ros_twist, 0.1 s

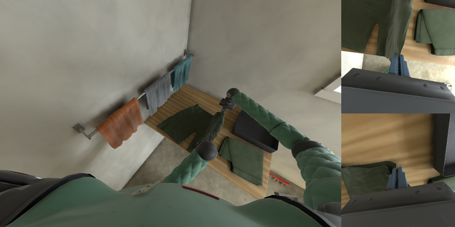R 817 -398 896, 0 0 -100, -54 -84 0, 4. L 422 -192 985, 41 -23 -89, -56 -83 -4, 3. Base. Head 6 52. Camera 136 1 1686, 61 6 -79, 10 -100 0

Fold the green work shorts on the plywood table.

right_twist: {linear: {x: -0.022, y: -0.046, z: 0.000}, angular: {x: -0.04, y: 0.00, z: -0.03}}
right_gripper: {position: 0.000}
left_twist: {linear: {x: -0.009, y: -0.026, z: 0.004}, angular: {x: 0.02, y: 0.00, z: -0.07}}
left_gripper: {position: 0.006}
cmd_vel: {linear: {x: -0.003, y: 0.005}, angular: {z: 0.07}}
head: {pan: 0.00, tilt: 0.00}
